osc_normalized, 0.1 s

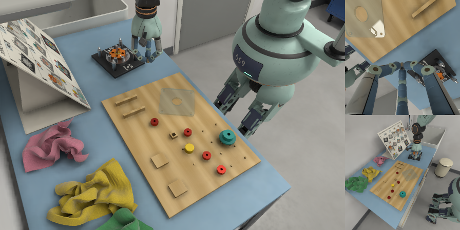R 429 -116 92, 0 0 -100, 43 -90 0, 8, tips 0 -13 146, 11 5 147, -9 5 146. Base. Camera 739 479 606, -38 -52 -77, -85 53 6

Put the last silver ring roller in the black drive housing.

[0.026, -0.146, 0.004, 0.000, 0.000, 0.000, 1.00, 0.000, 0.000, 0.000, 0.000, 0.000, 0.000, 0.000, 0.000, 0.000, 0.000, 0.000, 0.000]
